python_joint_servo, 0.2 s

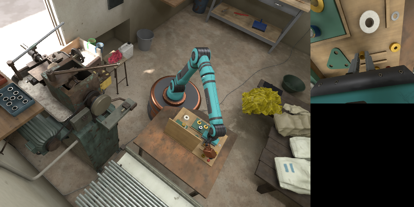R joints -45 13 96 0 70 46, 568 505 839, 0 0 -100, 1 100 0, 17. Base. Camera 1303 383 2077, -52 -25 -82, -58 80 13
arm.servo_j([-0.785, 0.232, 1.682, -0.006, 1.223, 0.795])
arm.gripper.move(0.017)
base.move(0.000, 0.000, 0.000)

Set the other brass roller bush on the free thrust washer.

arm.servo_j([-0.788, 0.210, 1.627, -0.006, 1.299, 0.798])
arm.gripper.move(0.000)
